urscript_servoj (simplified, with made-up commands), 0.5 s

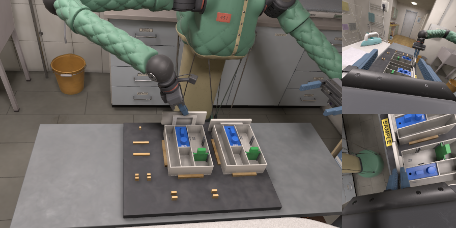R joints 103 71 -108 120 -67 62 -48, 645 -297 127, 1 50 -86, 100 -2 0, 9. L joints 49 40 -35 109 115 -47 139, 781 77 293, 17 -98 -7, -99 -17 1, 110. Torso joints 656. Camera 1408 -528 825, -72 17 -67, 13 98 11
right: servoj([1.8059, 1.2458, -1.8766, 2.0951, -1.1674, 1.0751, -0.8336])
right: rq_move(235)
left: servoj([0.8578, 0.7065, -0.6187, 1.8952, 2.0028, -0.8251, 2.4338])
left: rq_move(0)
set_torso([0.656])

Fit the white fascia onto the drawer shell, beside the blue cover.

right: servoj([1.7913, 1.2460, -1.8807, 2.0920, -1.1772, 1.0635, -0.8405])
right: rq_move(254)
left: servoj([0.8587, 0.7051, -0.6197, 1.8929, 2.0024, -0.8257, 2.4335])
